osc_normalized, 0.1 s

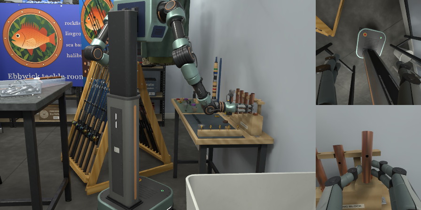R 229 -660 155, 69 -73 0, -73 -69 0, 16, tips 0 -21 144, 12 13 145, -12 11 146. L 145 191 115, -10 -20 -97, 15 -97 19, 126, tips 0 75 145, 12 -74 147, -12 -74 147. Base. Camera -1236 -1199 496, 75 62 -22, 64 -77 1

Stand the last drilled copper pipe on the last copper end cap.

[0.014, -0.014, 0.006, -0.016, 0.008, -0.014, 0.98, 0.000, 0.000, 0.000, 0.000, 0.000, 0.000, 0.000, 0.000, 0.000, 0.000, 0.000, 0.000, 0.000, 0.000, 0.000, -1.00, 0.000, 0.000, 0.000, 0.000, 0.000, 0.000, 0.000, 0.000, 0.000, 0.000, 0.000, 0.000]
